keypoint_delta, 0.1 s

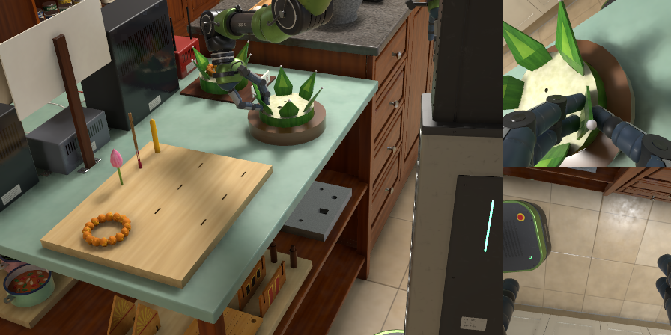R 440 708 1622, 0 100 0, 20 0 98, 126, tips 0 -75 146, 12 74 147, -12 74 147. L -33 800 1535, 63 77 -6, -66 49 -57, 3, tips 0 10 145, 12 -9 146, -12 -12 146. Base. Camera 896, -4 55 84, 100 7 0

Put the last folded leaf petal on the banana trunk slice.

R500500500500500500500500500 L500501500504498502498502497t500499500i500500500m500501500 B500500500
